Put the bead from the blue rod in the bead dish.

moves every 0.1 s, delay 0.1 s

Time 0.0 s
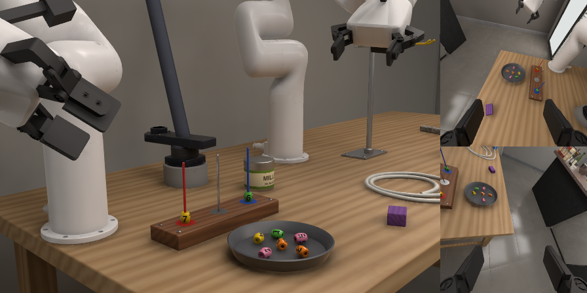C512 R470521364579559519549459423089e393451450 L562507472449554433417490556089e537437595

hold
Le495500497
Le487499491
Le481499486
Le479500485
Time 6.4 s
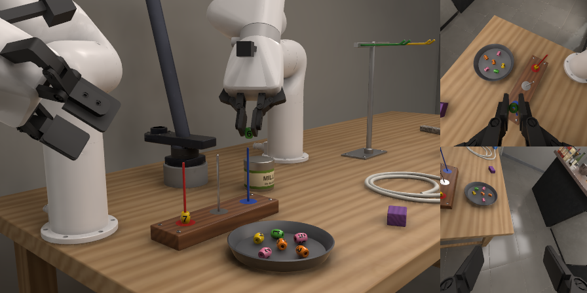C512 R470520364579559519549459423089e393451450 L512535454485581444403500526015e512442577

L498518452498496500500e479517450
L499528450498496500500e467529450
L499536452498496500500
L500541458499497500500
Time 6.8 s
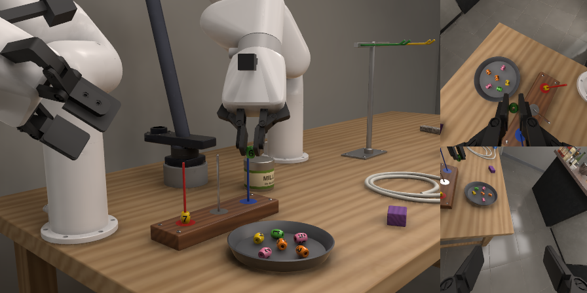C512 R470521364579559519549459423089e393451450 L511545434488580442402500521015e501452557

L499543464499497500500
L501539473499497500500
L500531482
L500519490499499500500
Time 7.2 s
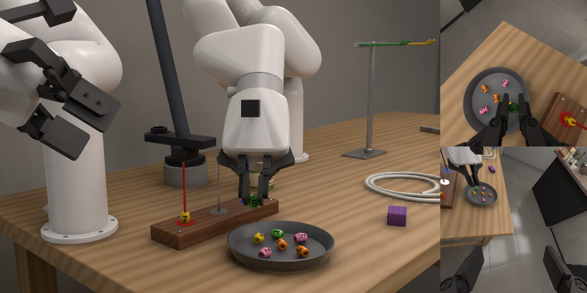C512 R470521364579559519549459423089e393451450 L511558423490580441402500517015e493465544

L500509496
hold
hold
hold
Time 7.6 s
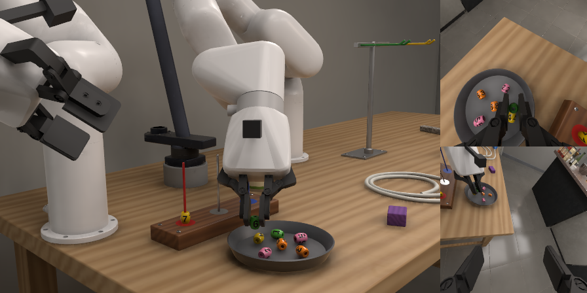C512 R470521364579559519549459423089e393451450 L511561422490580440401500517015e492467543

L499508500
L498515499
L498520500
L500516499500499500500
L501512500
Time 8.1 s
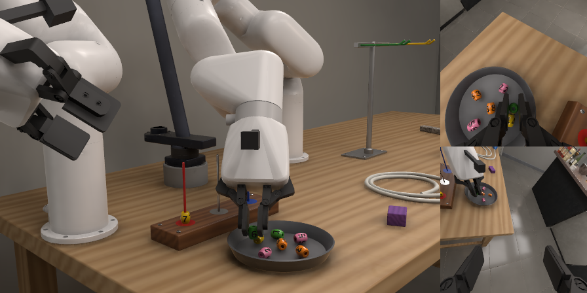C512 R470521364579559519549459423089e393451450 L511567421490580440401500517015e491471540

L499507500e501502496
L499502500
hold
hold
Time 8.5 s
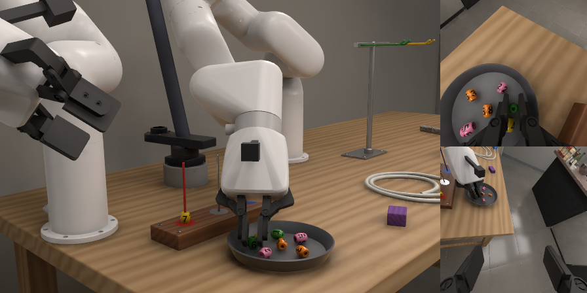C512 R470521364579559519549459423089e393451450 L511569421491580440401500516015e491472540

L500500500
hold
L500500500500500500512
hold
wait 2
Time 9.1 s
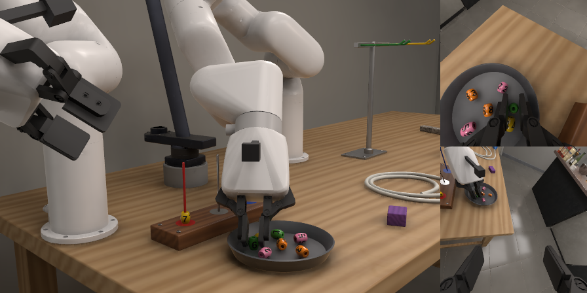C512 R470521364579559519549459423089e393451450 L511570422491580441401500516024e491472540

hold
hold
L500494500
L500483501
L501468503
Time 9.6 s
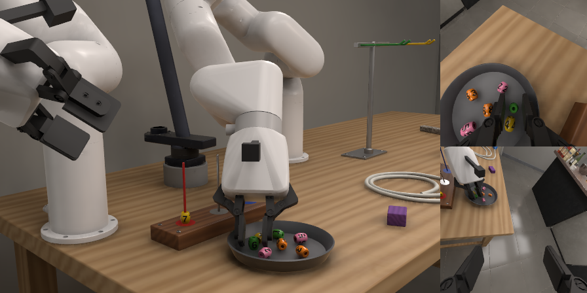C512 R470521364579559519549459423089e393451450 L511568422491580441401500516027e491470541

L501456508
L503450514
L503450518
L504459520e519469528
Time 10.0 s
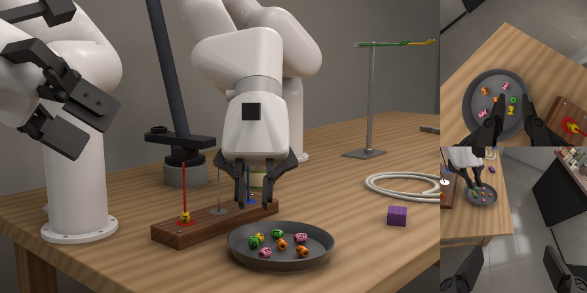C512 R470521364579559519549459423089e393451450 L511551426491580440401500516027e496458551

L502470516
L502482511
L500493505
hold
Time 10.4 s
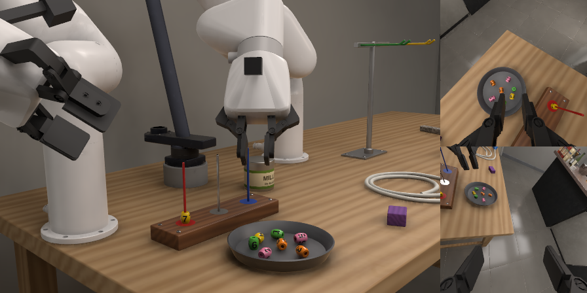C512 R470521364579559519549459423089e393451450 L512540431491580440401500516027e501451557

hold
L500500500
hold
hold
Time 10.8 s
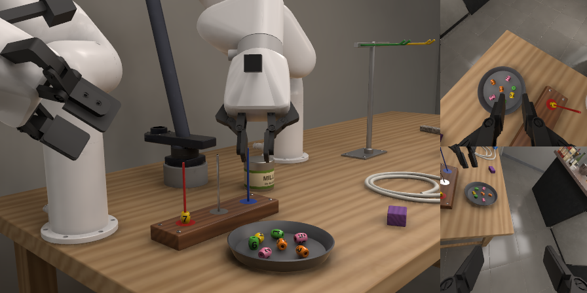C512 R470521364579559519549459423089e393451450 L512540431491580441401500516027e501451557

hold
hold
hold
hold
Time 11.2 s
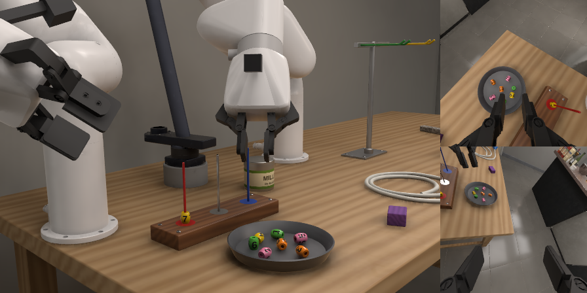C512 R470521364579559519549459423089e393451450 L512540431491580441401500516027e501451557

hold
hold
hold
hold
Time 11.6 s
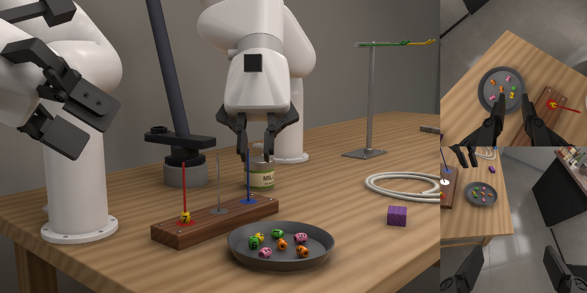C512 R470521364579559519549459423089e393451450 L512540431491580441401500516027e501451557

done
